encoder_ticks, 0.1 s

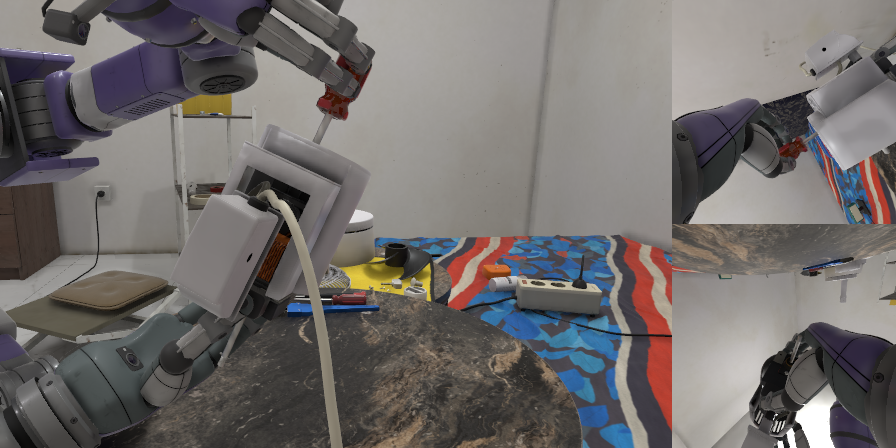R joints 83 1 -26 68 -52 52 -48, 702 108 241, 55 46 70, -41 88 -26, 75, tips 23 4 124, 21 95 126, 4 94 125, -12 93 121. L joints 155 24 -85 87 40 -97 1, 735 163 404, 33 82 -46, -90 42 11, 19, tips 16 -30 124, 24 -64 125, 6 -64 125, -10 -43 55. Torso joints 52. Camera 960 -124 375, -60 77 -23, 79 62 2
2995,2063,1747,2822,1460,2645,1499,75,23,4,124,21,95,126,4,94,125,-12,93,121,3807,2321,1082,3033,2506,943,2063,19,16,-30,124,24,-64,125,6,-64,125,-10,-43,55,52

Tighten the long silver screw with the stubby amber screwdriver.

2996,2062,1746,2823,1460,2644,1499,61,19,63,106,21,57,122,5,74,123,-12,84,122,3805,2322,1083,3036,2507,941,2065,4,18,-45,119,22,-54,122,6,-58,123,-10,-43,55,52
